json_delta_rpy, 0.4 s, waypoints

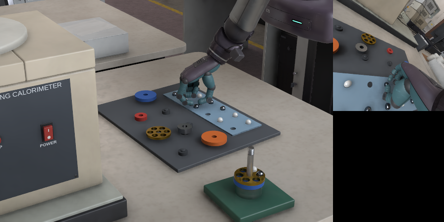R 374 -33 17, 0 0 -100, 93 -36 0, 3, tips 17 34 107, 18 60 109, 7 44 74, -10 40 66, -21 39 59. Base. Camera 1063 1105 631, -42 -80 -43, -88 47 -1

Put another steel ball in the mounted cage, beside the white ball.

{"arm": {"position": {"x": 0.1, "y": 0.3, "z": -7.3}, "rotation": {"roll": 0.0, "pitch": -0.1, "yaw": -0.1}, "grip": 0.02, "thumb": {"thumb_x": -0.2, "thumb_y": -0.7, "thumb_z": -0.6}, "index": {"index_x": 0.4, "index_y": -3.9, "index_z": -0.9}, "middle": {"middle_x": 0.0, "middle_y": 0.1, "middle_z": 0.2}, "ring": {"ring_x": 0.0, "ring_y": 0.0, "ring_z": -0.8}, "little": {"little_x": 0.2, "little_y": -0.1, "little_z": 0.0}}, "base": {"forward": -0.1, "left": -0.2, "turn_left": 0.0}}
